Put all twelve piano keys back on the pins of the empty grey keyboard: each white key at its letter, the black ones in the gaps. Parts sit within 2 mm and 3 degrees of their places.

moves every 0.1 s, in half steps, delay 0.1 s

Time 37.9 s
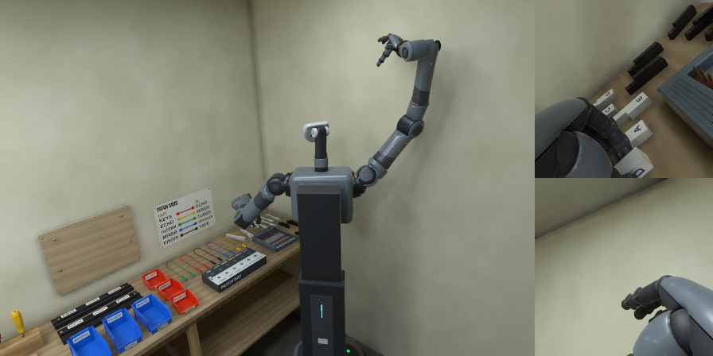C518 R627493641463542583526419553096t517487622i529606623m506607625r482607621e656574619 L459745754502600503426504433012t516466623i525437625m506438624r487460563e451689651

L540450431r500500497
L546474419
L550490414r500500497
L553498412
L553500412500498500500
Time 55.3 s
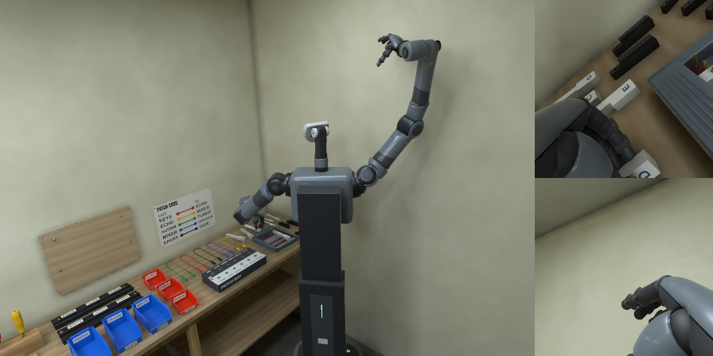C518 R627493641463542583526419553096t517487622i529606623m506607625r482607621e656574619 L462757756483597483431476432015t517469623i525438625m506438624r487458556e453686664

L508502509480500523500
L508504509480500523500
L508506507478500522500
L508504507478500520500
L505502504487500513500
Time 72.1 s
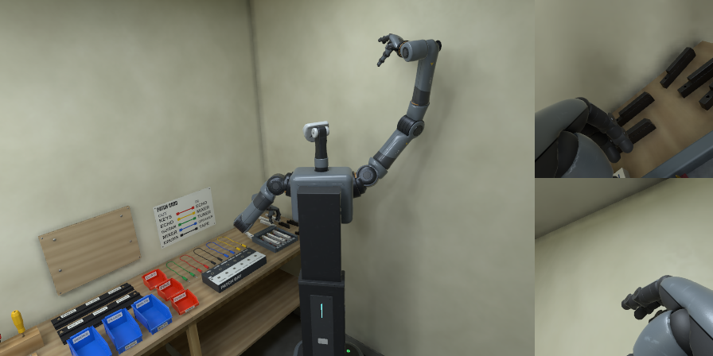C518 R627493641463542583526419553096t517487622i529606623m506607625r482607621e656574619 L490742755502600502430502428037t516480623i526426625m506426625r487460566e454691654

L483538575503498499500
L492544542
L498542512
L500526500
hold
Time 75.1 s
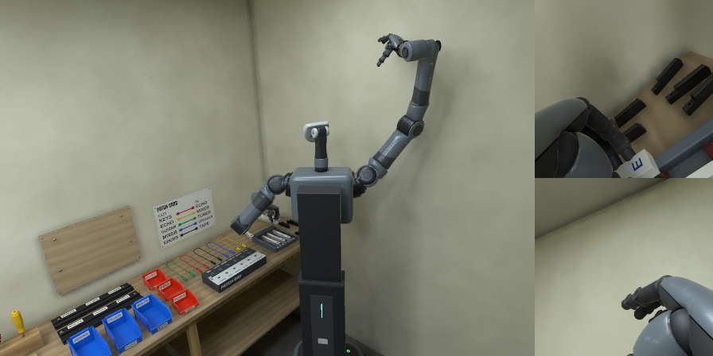C518 R627493641463542583526419553096t517487622i529606623m506607625r482607621e656574619 L492736735501600504429503429016t516472623i525439625m506438624r487458557e450688629

L515502399
L514506401500502500500
L515518406
L512530420500502500500e523476425
L507538448e520488454
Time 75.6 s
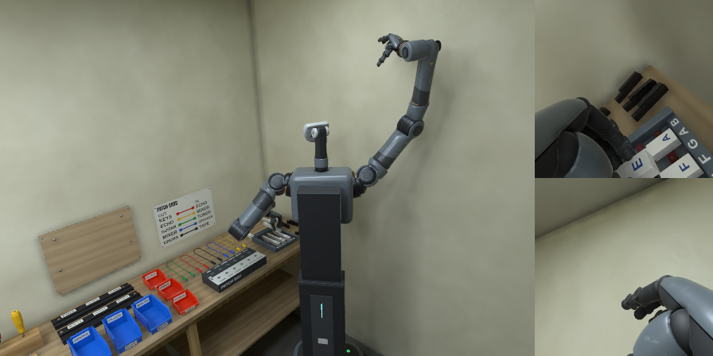C518 R627493641463542583526419553096t517487622i529606623m506607625r482607621e656574619 L496739708501600504428504431016t516472623i525439625m506438624r487458556e454681605

L504538476e512500483
L502524494498502499500e504504499
hold
hold
L500500500
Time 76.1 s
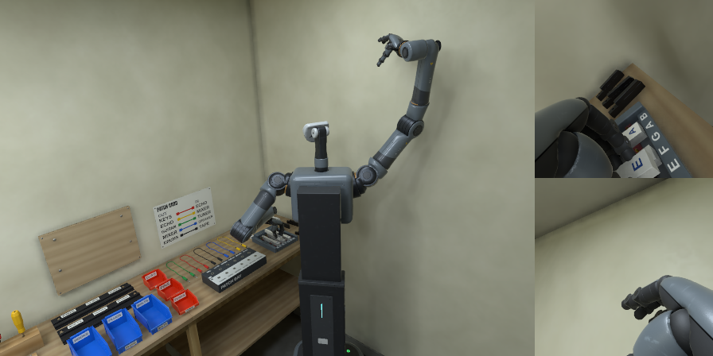C518 R627493641463542583526419553096t517487622i529606623m506607625r482607621e656574619 L496745703501600504427503432016t516472623i525439625m506438624r487458556e455681602

hold
L499502502499498497500
L499506504497496495500
L499512502
L500516500
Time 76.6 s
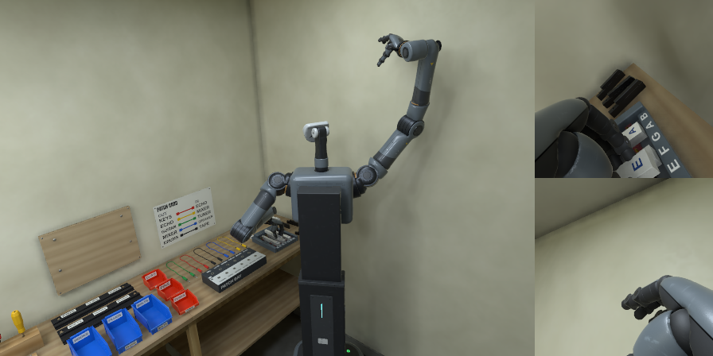C518 R627493641463542583526419553096t517487622i529606623m506607625r482607621e656574619 L496746704503600503428504430016t516472623i525439625m506438624r487458556e455682603

L500518500
L500516500
L500510500
L500504500
hold
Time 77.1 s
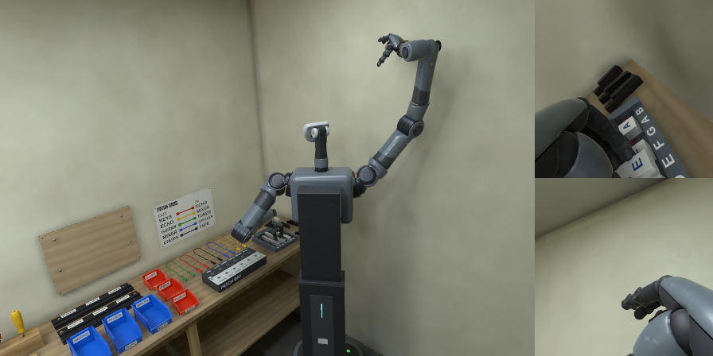C518 R627493641463542583526419553096t517487622i529606623m506607625r482607621e656574619 L496750704503600503428504430016t516471623i525439625m506438624r487458556e456683603

hold
Lt502485496i499508497m500507497
L500498500t500501500i500501500m500501500
Li500499500m500499500
L500494500t500501500i500498500m500498500
L500478500t500501500i500497500m500498500
L500464506t500502500i500497500m500497500
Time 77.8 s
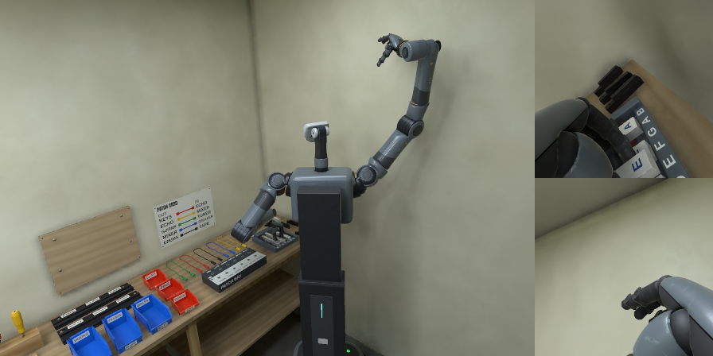C518 R627493641463542583526419553096t517487622i529606623m506607625r482607621e656574619 L496749704503600503428504430021t516474624i525437625m506436625r487458556e456682603

L499466540t501507500i501490500m500492500r500501504
L497474577i501490500m500491500r500502506
L498486601498502499500t501504500r500501508
L498496607t500501500
L497500609500502500500r500500504e501532604
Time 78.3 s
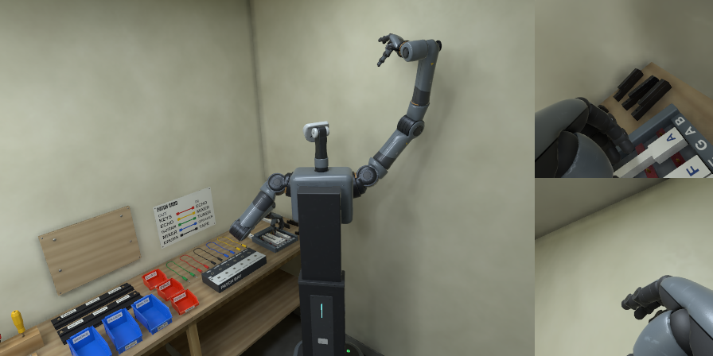C518 R627493641463542583526419553096t517487622i529606623m506607625r482607621e656574619 L496742724503600502428504431037t517480624i526426625m506427625r487460564e451688623

L497500604502502501500
L499498603502502501500r500500502
L498498605502502501500r500500501
L498500607501504503500
L498500607
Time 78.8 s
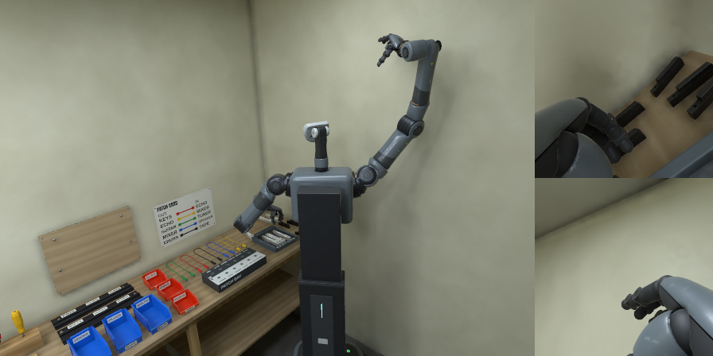C518 R627493641463542583526419553096t517487622i529606623m506607625r482607621e656574619 L495742753503600502426503433038t517480624i526426625m506427625r487460567e454692651

L498500605500502500500
L498500605502502501500
L498500605502502501500
L499504603502502501500
L497522596
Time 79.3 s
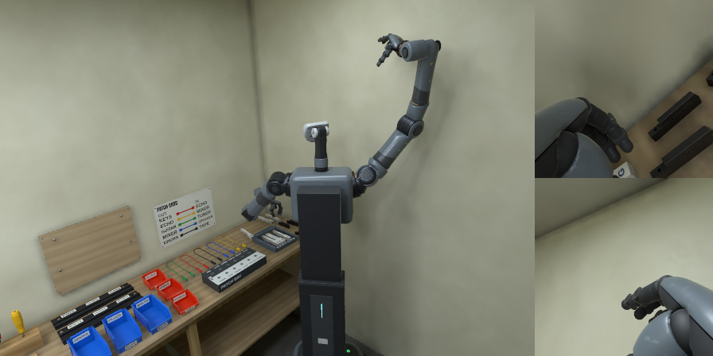C518 R627493641463542583526419553096t517487622i529606623m506607625r482607621e656574619 L494742782503600502425503434038t517480624i526426625m506427625r487460567e464688679

L497540583
L500546551
L501542517
L498528499
L499508497502502501500
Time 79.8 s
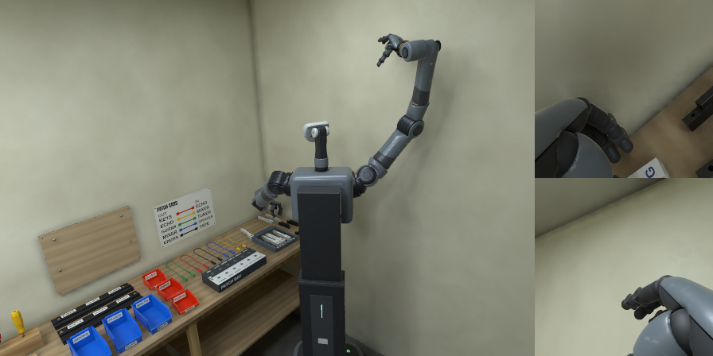C518 R628493641463542583526419553096t517487622i529606623m506607625r482607621e656574619 L494752793502600502425503434038t517480624i526426625m506427625r487460567e476683693

hold
hold
hold
L500502500
hold
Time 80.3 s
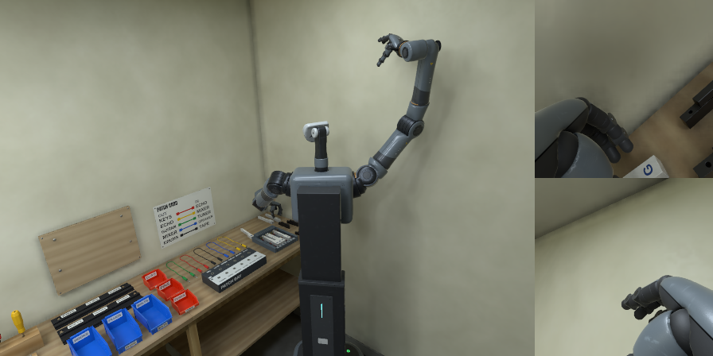C518 R627493641463542583526419553096t517487622i529606623m506607625r482607621e656574619 L494753793502600502424503435038t517480624i526426625m506427625r487460567e476683693

L500502500
hold
L500500500
hold
hold
L501514498t500495500i499507500m500506500
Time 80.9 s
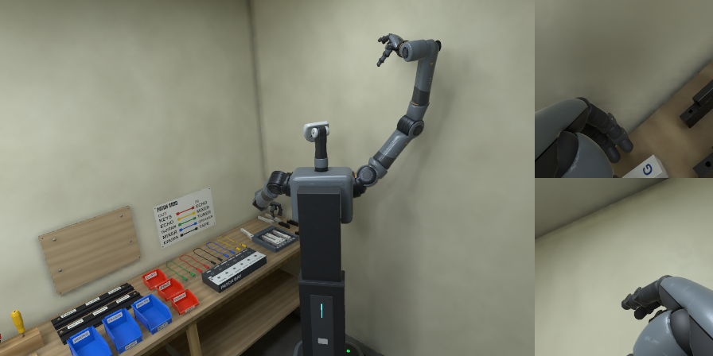C518 R627493641463542583526419553096t517487622i529606623m506607625r482607621e656574619 L494753793502600502424503435038t517480624i526426625m506427625r487460567e476683694

L501526498499498502500
L501528498t500495500i499507500m500506500
L500522500t500495500i499508499m500506500
L500512500t500496500i499507500m500506500
Lt500496500i499507500m500506500
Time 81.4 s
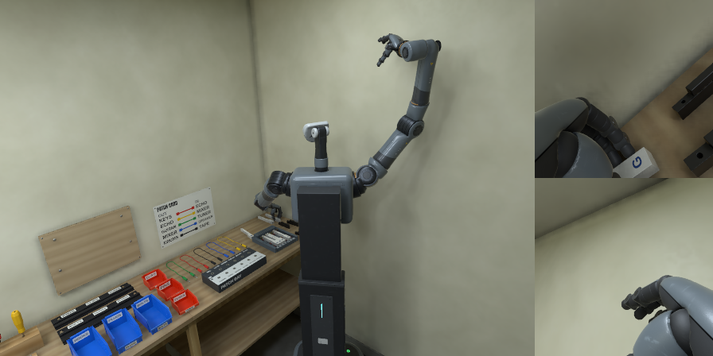C518 R627493641463542583526419553096t517487622i529606623m506607625r482607621e656574619 L494759793502600502424502435022t517474624i525436625m506435625r487460567e479683695

Lt500501500i500501500m500506500
Lt501494498i500504498m500503498
Lt502482495i499508497m500507496r500500498
L499498502t503471490i499513495m500510494r500500497
L499480502t503470489i499514495m500512494
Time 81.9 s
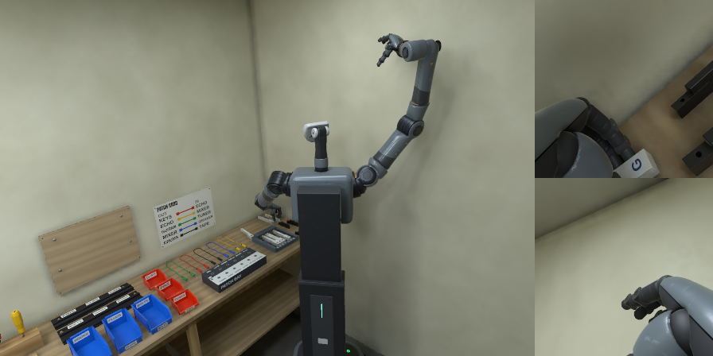C518 R627493641463542583526419553096t517487622i529606623m506607625r482607621e656574619 L494759793502600502424502435017t517473623i525439625m506439624r487460566e479683695

L501458498i499515495r500500497
L501432490t503472490r500500497
L501414477m500513494
L505420449i499515494r500500497
L510440421
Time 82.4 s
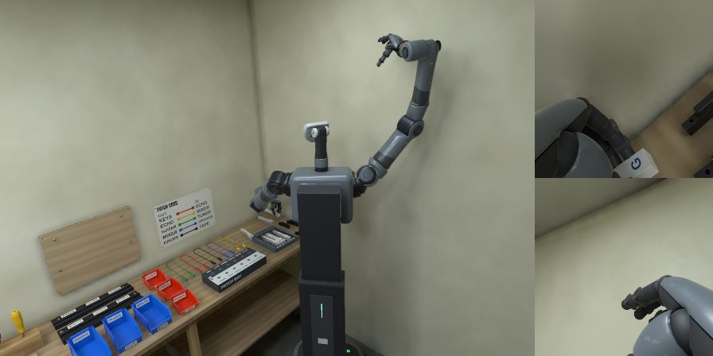C518 R627493641463542583526419553096t517487622i529606623m506607625r482607621e656574619 L495743790501600502424503434016t516472623i525439625m506439624r487460561e468685685

L512466403498498499500
L514488395r500499497
L515498393501498498500
L515500393
L513502393498498499500
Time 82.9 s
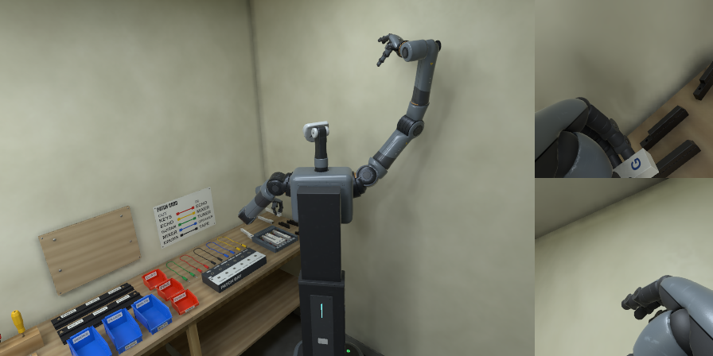C518 R627493641463542583526419553096t517487622i529606623m506607625r482607621e656574619 L498736766501600503425503433016t516472623i525439625m506439624r487459558e457690664

L512502394498498499500t504472490r500498499
L512500394500498500500e489502401
L513502393e496498399
L515502393498498499500
L514504395
